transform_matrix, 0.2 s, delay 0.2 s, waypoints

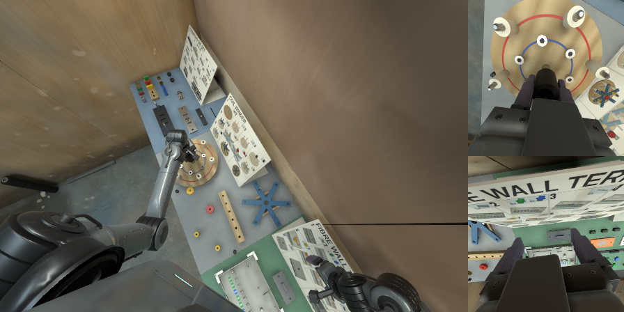R 221 -325 227, 0 0 -100, -50 -87 0, 94. L 392 397 129, 0 0 -100, 93 -37 0, 43. Base. Head 29 68. Camera 210 28 969, 33 18 -93, 48 -88 0
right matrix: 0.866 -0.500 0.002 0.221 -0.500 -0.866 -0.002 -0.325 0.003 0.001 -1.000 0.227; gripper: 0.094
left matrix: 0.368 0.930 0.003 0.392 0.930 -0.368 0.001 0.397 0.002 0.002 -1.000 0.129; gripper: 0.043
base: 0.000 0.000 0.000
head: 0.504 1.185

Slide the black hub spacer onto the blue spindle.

right matrix: 0.866 -0.500 0.002 0.220 -0.500 -0.866 -0.002 -0.325 0.003 0.001 -1.000 0.228
left matrix: 0.368 0.930 0.005 0.392 0.930 -0.368 0.002 0.397 0.004 0.004 -1.000 0.079; gripper: 0.034
head: 0.502 1.185
